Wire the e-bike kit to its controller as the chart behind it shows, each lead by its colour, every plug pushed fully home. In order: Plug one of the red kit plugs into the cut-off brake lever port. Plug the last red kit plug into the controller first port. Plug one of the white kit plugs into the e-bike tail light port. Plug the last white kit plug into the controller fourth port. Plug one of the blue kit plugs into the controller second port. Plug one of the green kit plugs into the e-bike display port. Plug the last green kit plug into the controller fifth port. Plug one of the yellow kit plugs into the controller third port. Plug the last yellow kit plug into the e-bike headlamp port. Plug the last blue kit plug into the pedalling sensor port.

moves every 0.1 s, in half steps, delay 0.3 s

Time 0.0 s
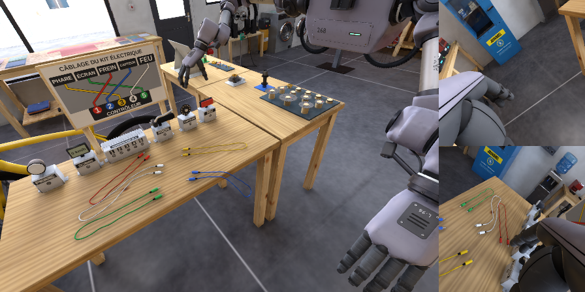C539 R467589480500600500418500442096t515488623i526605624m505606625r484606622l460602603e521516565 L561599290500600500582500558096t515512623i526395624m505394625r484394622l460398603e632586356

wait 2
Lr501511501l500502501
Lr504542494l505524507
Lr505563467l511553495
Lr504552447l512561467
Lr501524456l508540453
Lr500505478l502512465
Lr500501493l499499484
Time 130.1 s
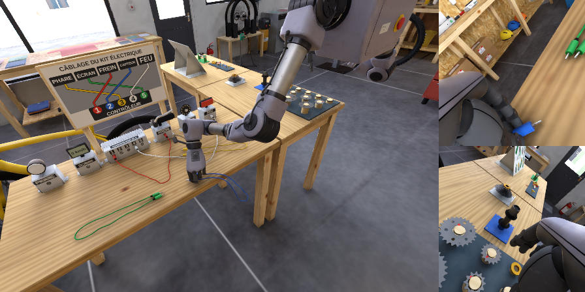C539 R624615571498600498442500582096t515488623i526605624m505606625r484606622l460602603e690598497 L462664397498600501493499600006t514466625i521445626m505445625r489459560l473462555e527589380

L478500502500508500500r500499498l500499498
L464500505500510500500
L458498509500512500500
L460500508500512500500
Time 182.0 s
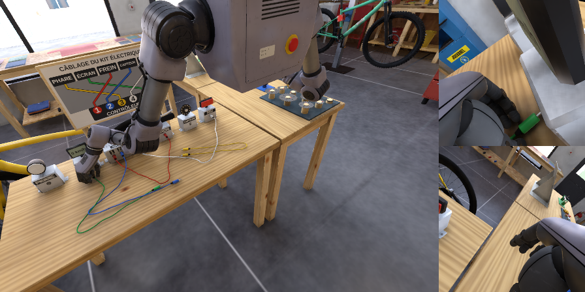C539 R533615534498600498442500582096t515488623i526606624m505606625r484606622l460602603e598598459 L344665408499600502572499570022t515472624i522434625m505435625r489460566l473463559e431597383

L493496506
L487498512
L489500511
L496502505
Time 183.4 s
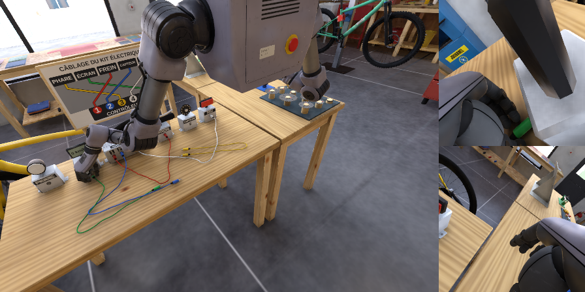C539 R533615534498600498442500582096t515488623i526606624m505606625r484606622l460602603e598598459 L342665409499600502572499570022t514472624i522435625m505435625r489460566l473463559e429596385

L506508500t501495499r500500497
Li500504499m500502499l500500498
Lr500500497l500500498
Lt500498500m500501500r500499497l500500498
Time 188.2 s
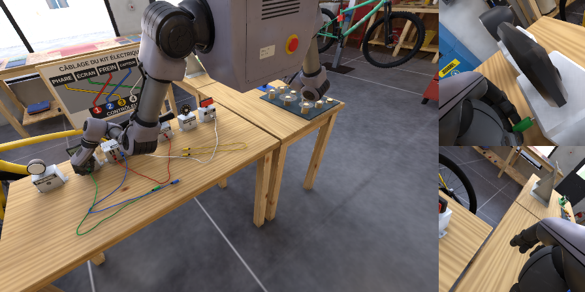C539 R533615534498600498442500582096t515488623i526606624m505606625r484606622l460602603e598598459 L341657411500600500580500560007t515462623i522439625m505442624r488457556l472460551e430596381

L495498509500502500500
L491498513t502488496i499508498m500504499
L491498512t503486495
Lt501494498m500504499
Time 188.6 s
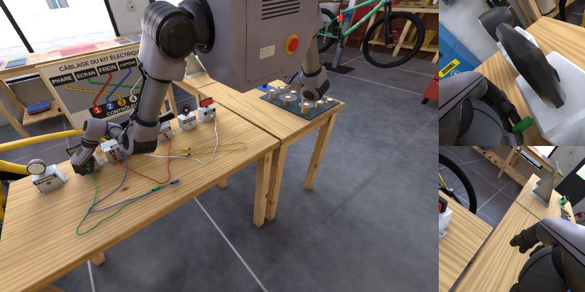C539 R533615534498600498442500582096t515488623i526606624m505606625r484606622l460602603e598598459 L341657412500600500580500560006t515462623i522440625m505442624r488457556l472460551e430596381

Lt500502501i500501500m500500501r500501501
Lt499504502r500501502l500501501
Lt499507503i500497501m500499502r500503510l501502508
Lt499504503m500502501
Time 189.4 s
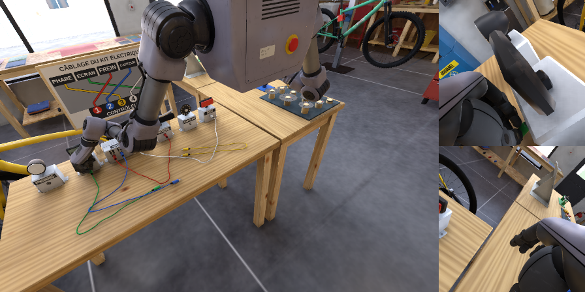C539 R533615534498600498442500582096t515488623i526606624m505606625r484606622l460602603e598598459 L340656413500600501581500559001t515460624i521442625m505445625r489460564l473462557e429596383

L501502498502498501500t501493497i500505499m500502498r500500498
L500504496502494501500t500501499i500499500m500496500r500500499
L498506493500492500500t500512501i501492501m500489501r500500501l500500501
L498508493500492500500t499516501i501490500m500487501
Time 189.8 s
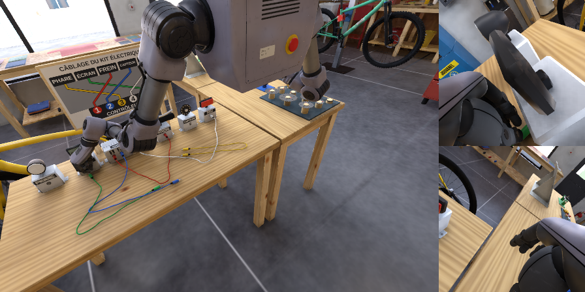C539 R533615534498600498442500582096t515488623i526606624m505606625r484606622l460602603e598598459 L340656413500600501581500559000t515458624i521443625m505448625r489460566l473462559e429596383

L498508493502492501500i501493500
L498508493502492501500m500495500
L498508493500492500500t500502500
L498506493500492500500
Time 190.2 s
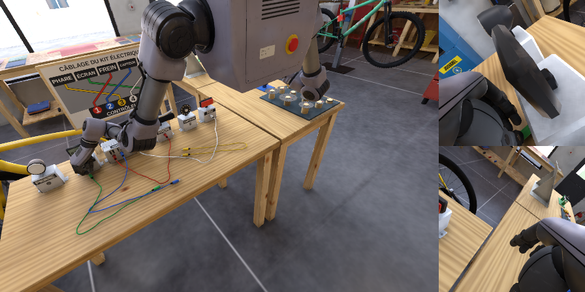C539 R533615534498600498442500582096t515488623i526606624m505606625r484606622l460602603e598598459 L340658412499600501578500563011t515465624i522438625m505440625r489460566l473462559e428595384

L500506494502494501500
hold
hold
hold
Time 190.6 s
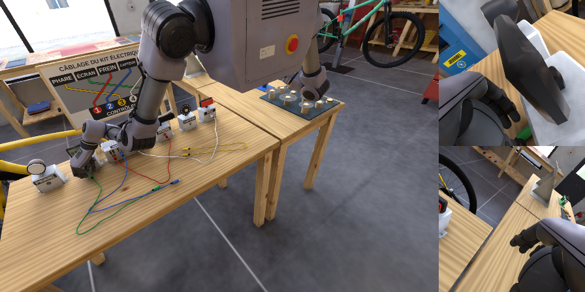C539 R533615534498600498442500582096t515488623i526606624m505606625r484606622l460602603e598598459 L340659411499600502574499568022t515472624i522435625m505435625r489460566l473462559e428595385

L501512498498500499500
L501524498
L500524500497500501500
L500514500
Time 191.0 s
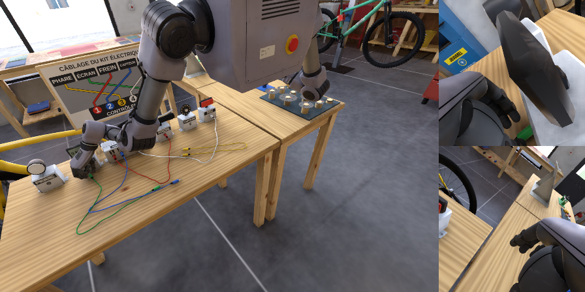C539 R533615534498600498442500582096t515488623i526606624m505606625r484606622l460602603e598598459 L340660410499600503573499569022t515472624i522435625m505435625r489460566l473462559e428595384

L503512499500500500500
L505512498501500498500
hold
hold
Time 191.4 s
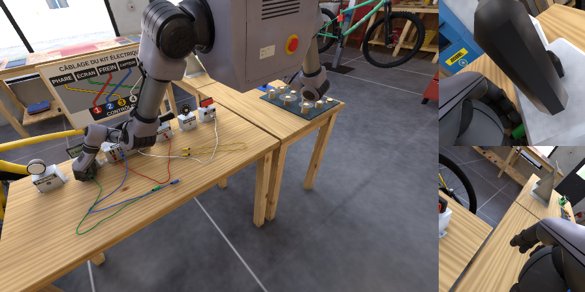C539 R533615534498600498442500582096t515488623i526606624m505606625r484606622l460602603e598598459 L340664410499600501573500569022t515472624i522435625m505435625r489460566l473462559e428595387

hold
Lt501499500
L504510500t501495499i500502499m500502499r500500499l500500499
Lt501490498i500504499m500504499r500500497l500500497
Lt501488497i500505499m500505498
Lr500500497
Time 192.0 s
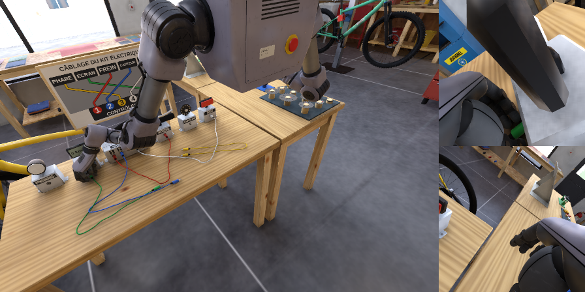C539 R533615534498600498442500582096t515488623i526606624m505606625r484606622l460602603e598598459 L340665410499600502573500569022t515472624i522435625m505435625r489460566l473462559e428595387

L502508494r500500497l500500498
Li500501500m500502500l500500498
Lr500500497l500500498
Lt501496499r500499497l500500498
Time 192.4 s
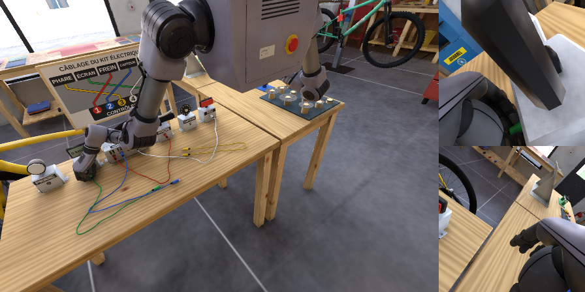C539 R532615534498600498443500582096t515488623i526606624m505606625r484606622l460602603e598598459 L340665410499600502573499568009t515464622i522440624m505439623r489460563l473462557e428595387

Lt501497499m500501500l500499498
Lt501499501i500499501m500500501r500499498l500499498
Lt501496499i500501500m500501500r500499499
Lt501490497i500504499m500504498r500499499l500499499
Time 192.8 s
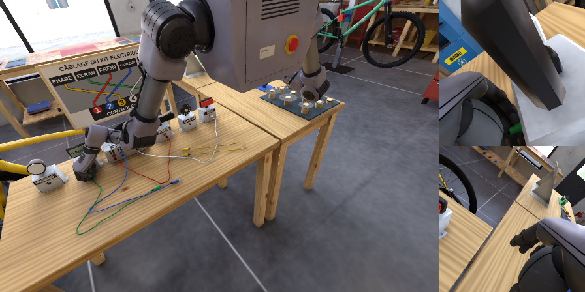C539 R533615534498600498442500582096t515488623i526606624m505606625r484606622l460602603e598598459 L340665410499600502573500568008t515464622i522440624m505440624r488459559l473462554e428595387

Lt501489496r500499499l500499499
Lt501488496i500506498m500505498r500499499
Lr500499499l500499499
hold
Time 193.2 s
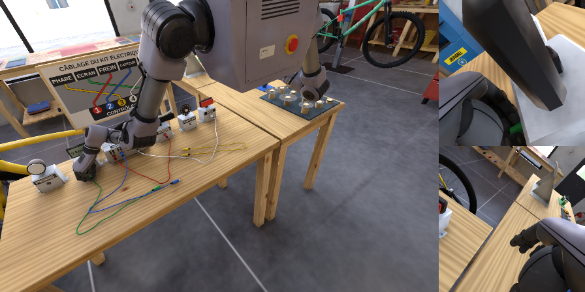C539 R532615534498600498442500582096t515488623i526606624m505606625r484606622l460602603e598598459 L340665410499600502573500569008t515463622i522440624m505441624r488458557l472461552e428595387

hold
L505506498
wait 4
L510480491498504499500
L517456485500510500500
L521448478500514500500t502491497i500505499
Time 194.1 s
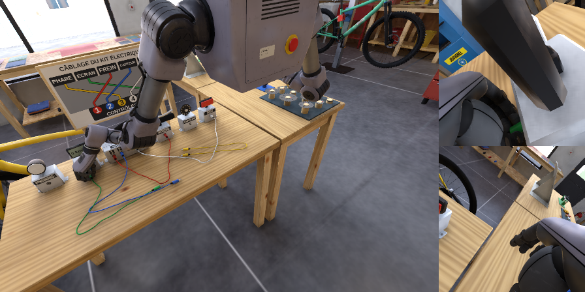C539 R532615534498600498442500582096t515488623i526606624m505606625r484606622l460602603e598598459 L340665410499600502573500569007t515462622i522440624m505441624r488457556l472460551e428595387

L524456477500514500500t502490497i500506499m500506498
L518476488500510500500
Lt501489497i499507498
Lt501490497i500506498m500505498
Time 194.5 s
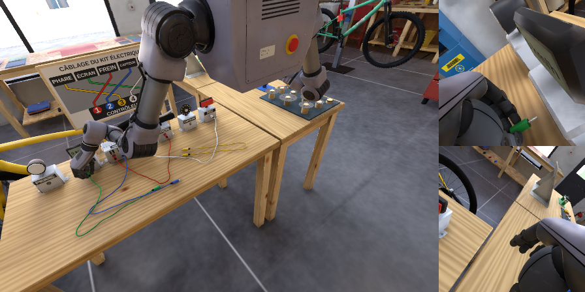C539 R533615534498600498442500582096t515488623i526606624m505606625r484606622l460602603e598598460 L344656406499600501578500563007t515462622i522440624m505441624r488457556l472460551e431597377

Lt501493498i500505499m500504499
L501500498
hold
L497500503501498498500t501491497m500505498
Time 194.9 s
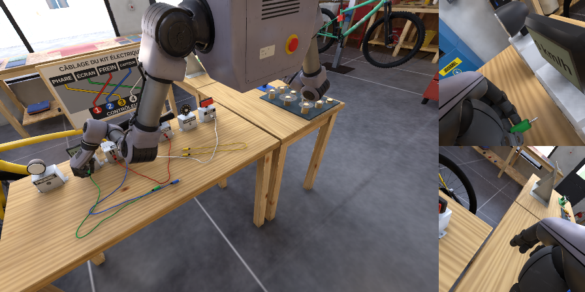C539 R533615534498600498442500582096t515488623i526606624m505606625r484606622l460602603e598598459 L345655406499600501580500560007t515463623i522441625m505442624r488457556l472460551e432597372

L493504508
L491506513499496497500
L488506519
L489506517500498500500
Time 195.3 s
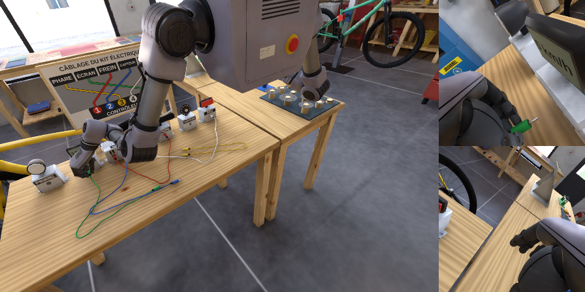C539 R533615534498600498442500582096t515488623i526606624m505606625r484606622l460602603e598598459 L345655406499600502579499561007t515463623i522441625m505442624r488457556l472460551e432597372

L493504512
L495502509
L494502510
L495500509
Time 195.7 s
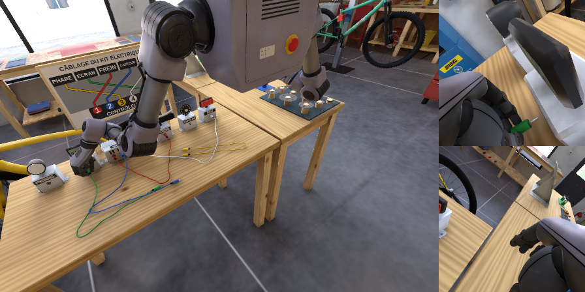C539 R533615534498600498442500582096t515488623i526606624m505606625r484606622l460602603e598598459 L342656409500600501578499563007t515463623i522441625m505442624r488457556l472460551e430596378

hold
hold
L500502500
hold
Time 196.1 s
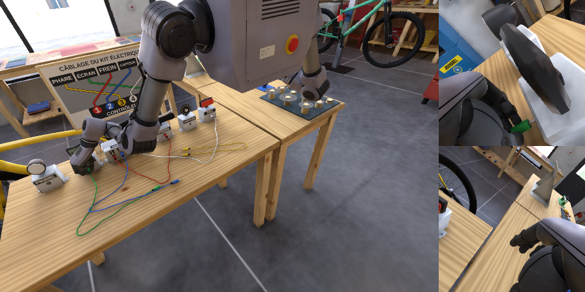C539 R533615534498600498442500582096t515488623i526606624m505606625r484606622l460602603e598598459 L341656411500600501578499563007t515463623i522441625m505442624r488457556l472460551e429596381

hold
L499500502
hold
L497500503
L496500505
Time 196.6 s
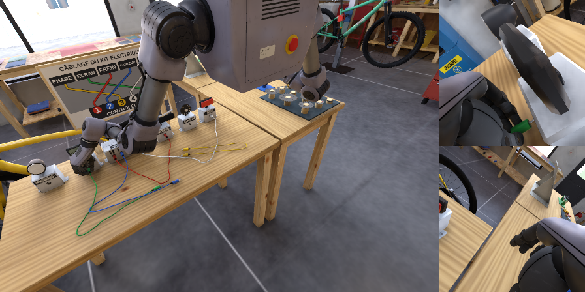C539 R533615534498600498442500582096t515488623i526606624m505606625r484606622l460602603e598598459 L341656411500600501578499563007t515463623i522441625m505442624r488457556l472460551e429596381

hold
hold
L501498498t500492498i500505498
L503498497
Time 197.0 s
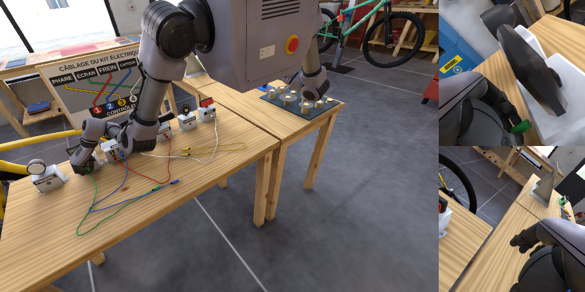C539 R533615534498600498442500582096t515488623i526606624m505606625r484606622l460602603e598598459 L341657412500600501578499563007t515463623i522441625m505442624r488457556l472460551e429596382

L503498499
L499500502t501490497
L497500503
L496500505t501497499i500501500m500500501
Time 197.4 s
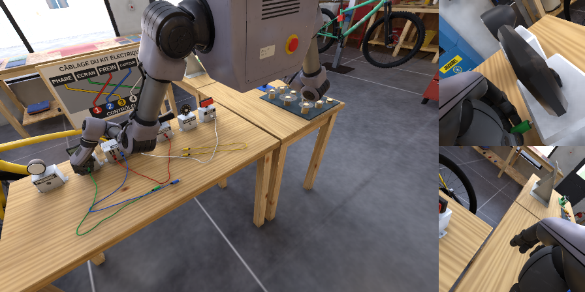C539 R533615534498600498442500582096t515488623i526606624m505606625r484606622l460602603e598598459 L341656411500600501578499563007t514464624i521442625m505442624r488457556l472460551e429596382

Lt501497499i500502500m500501500
Lt500506503i500498502m500499502r500503510l501503508
Lt500503503i500500502m500502502
Li500502501
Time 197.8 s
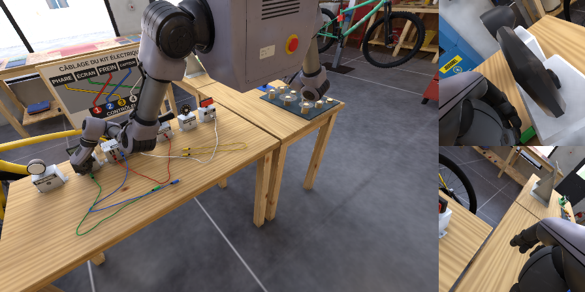C539 R533615534498600498442500582096t515488623i526606624m505606625r484606622l460602603e598598459 L341656412500600501578499563000t515456622i521445623m505446623r488457556l472460551e429595383

Lt500506501i500497500m500495501l500500503
L501504498500498500500t500510500i501493500m500490500
L500508496500496500500t500512500i501490500m500488500
L500508496502494501500m500493500
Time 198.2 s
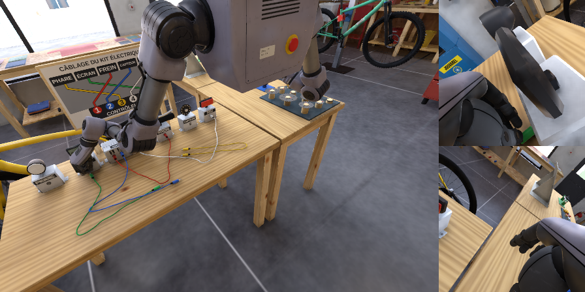C539 R533615534498600498442500582096t515488623i526606624m505606625r484606622l460602603e598598459 L340656412500600501578499563000t515460624i521444626m505447625r489460566l473463559e429595383

L500506496501494503500
L500508494499494502500m500499500
L500508496i500499500
L500506496500496500500
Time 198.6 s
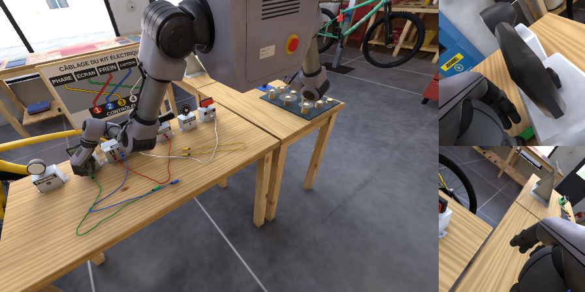C539 R533615534498600498442500582096t515488623i526606624m505606625r484606622l460602603e598598459 L340657412500600502576499565020t515471625i522436625m505435625r489460566l473462560e428595383

L500506496500496500500
hold
L500502500500498500500
hold
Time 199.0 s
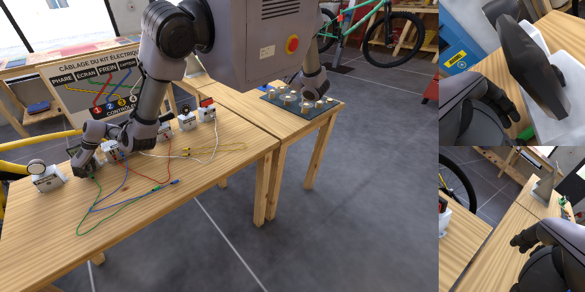C539 R533615534498600498442500582096t515488623i526606624m505606625r484606622l460602603e598598459 L340659411499600502574500567022t515472625i522435625m505435625r489460566l473462560e428595384

hold
L503512499
L503524499502502501500
L503524499
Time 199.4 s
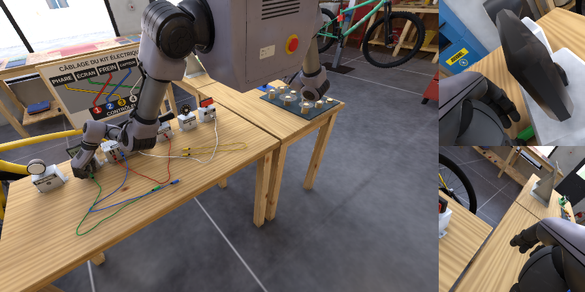C539 R533615534498600498442500582096t515488623i526606624m505606625r484606622l460602603e598598459 L340660410499600502573499569023t515472625i522434625m505435625r489460566l473462560e428595384

L501516498
L500510500
L502508501
hold
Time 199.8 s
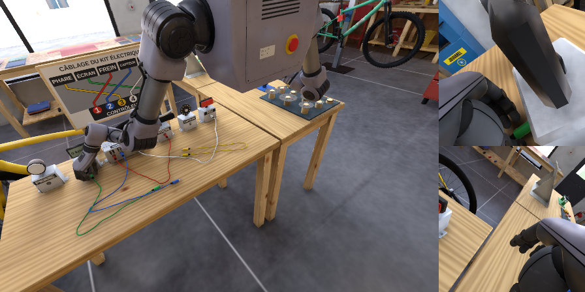C539 R533615534498600498442500582096t515488623i526606624m505606625r484606622l460602603e598598459 L341664410499600502573499568023t515472625i522434625m505435625r489460566l473462560e429595385

L504506500
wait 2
Lt501496500i500504500m500503500
L503504499t501494500i500505500m500505500
Li500505500
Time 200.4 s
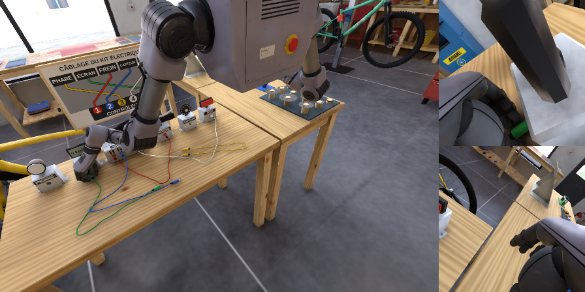C539 R533615534498600498442500582096t515488623i526606624m505606625r484606622l460602603e598598459 L341665410499600502573499568022t514472624i522434625m505435625r489460566l473462560e429596385

L503504499t500493500i499505500m500505500
L501504498498498499500t501493499i499505500m500505500
Lt500493499i499506500m500505500
Lt500492499i499506500m500505500
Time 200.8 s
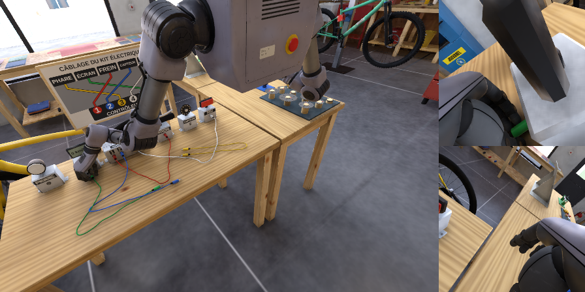C539 R533615534498600498443500582096t515488623i526606624m505606625r484606622l460602603e598598459 L341665410499600503573499568015t515470625i522439625m505439625r489460566l473462560e429596385

Lt501498499i500501499m500505500
L503506499t501494498i500503498m500501499l500500499
Lt502490497i500505498m500502498r500500498l500500498
L504506500t502485495i499507498m500503497r500500497l500500497
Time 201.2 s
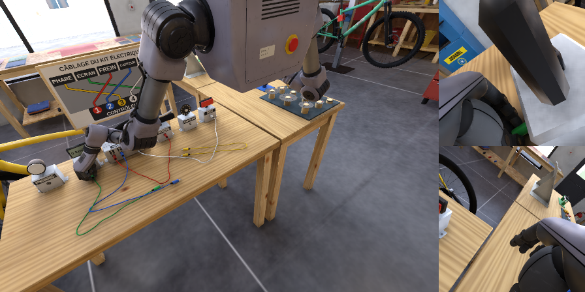C539 R533615534498600498442500582096t515488623i526606624m505606625r484606622l460602603e598598459 L341664410499600502573499569008t514467625i521443626m505444626r489460566l473462560e429595386

Lt502486496m500505498
Lm500505498r500500497l500500498
Lr500500497l500500498
L503506499l500500498
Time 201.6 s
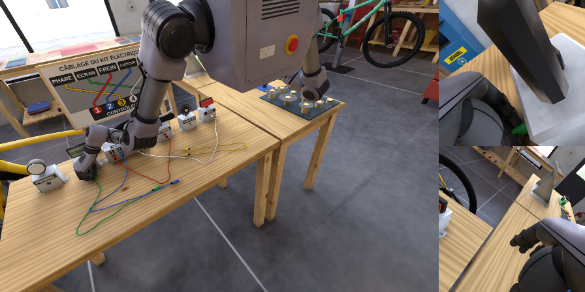C539 R533615534498600498442500582096t515488623i526606624m505606625r484606622l460602603e598598459 L341665410499600502573499569007t515466624i521444626m505444625r489460564l473462557e429595386

Lr500500497l500500498
L505502498500502500500
L507482492500506500500r500499497l500499498
L511458487500508500500
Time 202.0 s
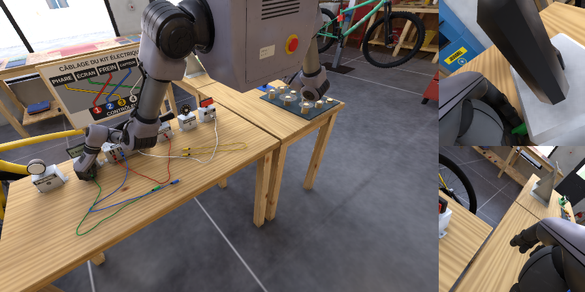C539 R533615534498600498442500582096t515488623i526606624m505606625r484606622l460602603e598598459 L341665410499600502573499569006t514466624i521444626m505445625r489460561l473462555e429595386

L514452480500512500500
L517460479500514500500r500499498l500499498
L515478484500510500500
L506494496
